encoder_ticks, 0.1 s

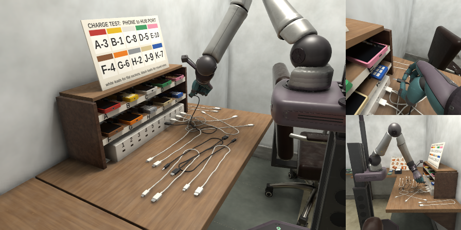R joints 39 49 44 121 71 -67 7, 508 -135 117, 50 -5 -86, -10 -99 0, 0, tips 18 36 106, 19 55 108, 6 46 62, -10 43 56, -22 42 51. Torso joints 744. Base. Camera 111 922 479, 40 -84 -37, -91 -41 -5
2494,2603,2549,3422,2859,1291,2122,0,18,36,106,19,55,108,6,46,62,-10,43,56,-22,42,51,744,0,0,2048

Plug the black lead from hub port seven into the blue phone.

2483,2638,2528,3367,2857,1296,2104,0,18,41,104,19,50,105,6,46,62,-11,44,55,-22,42,51,744,0,0,2048
